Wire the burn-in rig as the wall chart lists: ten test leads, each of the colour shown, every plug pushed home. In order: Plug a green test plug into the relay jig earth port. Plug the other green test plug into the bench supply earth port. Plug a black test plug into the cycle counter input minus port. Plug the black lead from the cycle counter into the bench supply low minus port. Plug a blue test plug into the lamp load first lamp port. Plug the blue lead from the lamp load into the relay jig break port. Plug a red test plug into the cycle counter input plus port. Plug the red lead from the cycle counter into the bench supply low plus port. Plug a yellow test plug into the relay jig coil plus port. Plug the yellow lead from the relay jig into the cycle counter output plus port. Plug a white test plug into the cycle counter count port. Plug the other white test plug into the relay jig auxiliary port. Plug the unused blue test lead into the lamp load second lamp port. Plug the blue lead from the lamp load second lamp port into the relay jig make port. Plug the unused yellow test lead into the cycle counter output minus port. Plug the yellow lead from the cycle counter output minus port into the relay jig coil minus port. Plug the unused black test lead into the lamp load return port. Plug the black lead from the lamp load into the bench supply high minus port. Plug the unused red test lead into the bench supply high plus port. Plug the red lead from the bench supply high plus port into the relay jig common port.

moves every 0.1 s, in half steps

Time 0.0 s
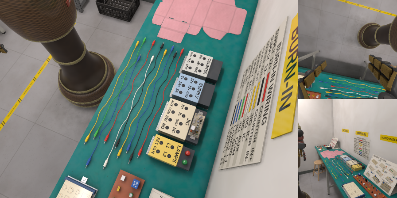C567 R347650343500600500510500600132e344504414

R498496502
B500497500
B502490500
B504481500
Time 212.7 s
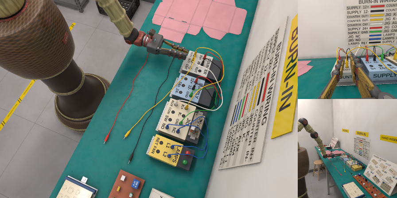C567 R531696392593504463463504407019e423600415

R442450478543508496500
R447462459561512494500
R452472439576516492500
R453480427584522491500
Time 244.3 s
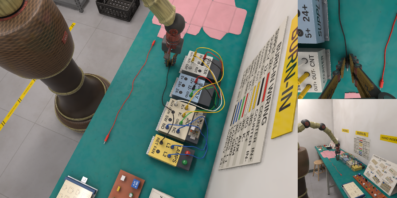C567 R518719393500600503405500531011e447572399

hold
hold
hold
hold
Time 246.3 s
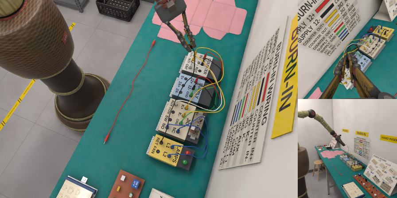C567 R531644362553571454416536459010e413528403

R544410439460478485500
R556430439462478483500
R572458441464476483500
R586484445466474481500
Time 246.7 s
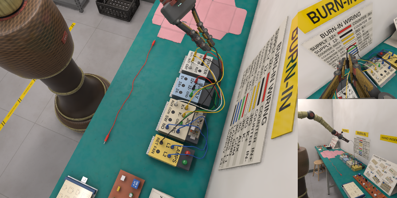C567 R543630350568551447429530437010e410535400

R596508446468474482500
R595524450468476480500
R578542460468480482500
R556556471470484484500
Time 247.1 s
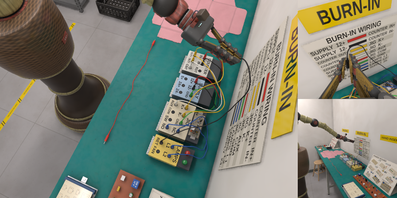C567 R563635340581531450443520420010e418561394

R537572481470488484500
R522586487470492486500e551618482
R505598493471496488500
R490598497475496489500e548594486
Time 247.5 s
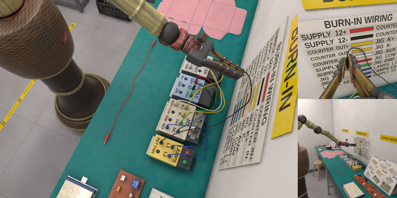C567 R570653336586513450449507414010e426584391

R463592503481498491500e534570488
R438578510487498494500e509552495
R413556517492500497500
R394540522496500497500
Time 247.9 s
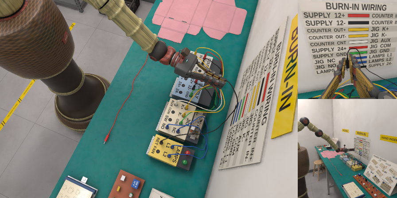C567 R558671338587504450450500413010e426592390

R387522528
R385514529
R391512530
R397518529
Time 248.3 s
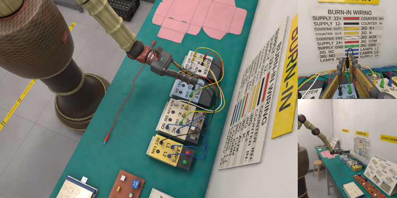C567 R534675344587504451451500413010e417585392

R416532525
R437550518
R466566510
R492572501e552554489
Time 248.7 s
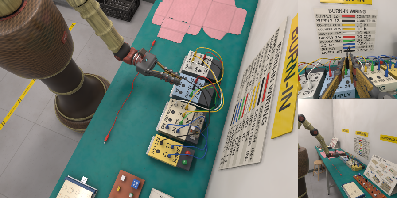C567 R520685348587503450450500413010e414590394

R509562495
R515546492
R513522492
R509506493
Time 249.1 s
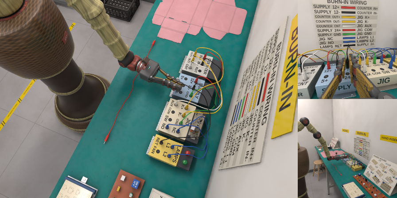C567 R524697347587503450450500413010e421599391

R506498497
hold
hold
hold
